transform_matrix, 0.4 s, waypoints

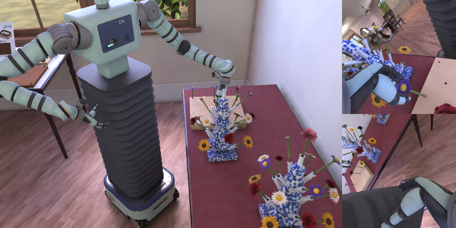R 123 -202 1001, -33 92 -22, 54 -1 -84, 81, tips 13 -10 103, 18 89 104, 3 90 105. L 396 376 878, 0 0 -100, -39 92 0, 36, tips 13 -14 105, 20 -63 105, 5 -62 105. Base. Camera 1135 -684 1781, -59 54 -60, 71 70 -6
right matrix: 0.773 0.543 -0.328 0.123 0.397 -0.010 0.918 -0.202 0.495 -0.840 -0.223 1.001; gripper: 0.081; thumb: 0.013 -0.010 0.103; index: 0.018 0.089 0.104; middle: 0.003 0.090 0.105
left matrix: -0.922 -0.387 -0.001 0.396 -0.387 0.922 0.004 0.376 -0.001 0.004 -1.000 0.878; gripper: 0.036; thumb: 0.013 -0.014 0.105; index: 0.020 -0.063 0.105; middle: 0.005 -0.062 0.105
base: 0.000 0.000 0.000

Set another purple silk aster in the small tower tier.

right matrix: 0.774 0.542 -0.328 0.122 0.396 -0.010 0.918 -0.202 0.494 -0.840 -0.222 1.001
left matrix: -0.903 -0.342 0.258 0.391 -0.402 0.886 -0.231 0.367 -0.150 -0.312 -0.938 1.027; gripper: 0.022; thumb: 0.013 -0.028 0.102; index: 0.019 -0.056 0.104; middle: 0.005 -0.056 0.104
base: 0.000 0.000 0.001
